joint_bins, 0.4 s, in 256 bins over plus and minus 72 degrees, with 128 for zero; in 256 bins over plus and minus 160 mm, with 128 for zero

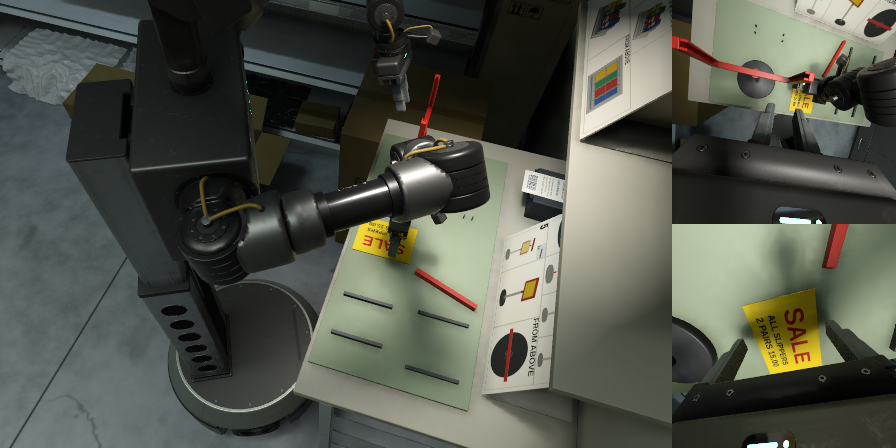R joints 97 -4 -132 98 -47 2 -144, 453 -35 914, 0 0 -100, -44 -90 1, 110. L joints 113 33 -91 128 -72 7 -18, 464 130 1196, 23 -28 -93, -46 -87 14, 26. Torso joints 843. Base. Camera 159 -679 1996, 11 54 -84, 99 -16 3

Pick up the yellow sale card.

128 127 128 127 128 129 128 255 155 98 108 103 134 170 101 60 128 128 128 128
